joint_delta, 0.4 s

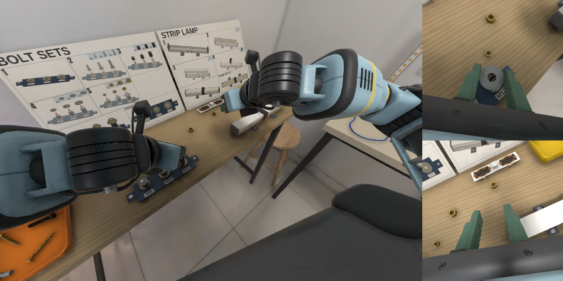R joints 118 54 -72 128 -128 84 67, 566 -213 917, 71 6 -70, 7 -100 -1, 33. L joints 121 27 -85 126 -129 76 67, 487 -16 871, 54 -40 -74, -59 -81 1, 35. Torso joints 280. Base. Head -20 48. Camera 226 -27 1179, 63 -23 -74, -34 -94 0

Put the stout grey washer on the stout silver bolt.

R500500500500500500500500 L501485495501496507514497 B500500500
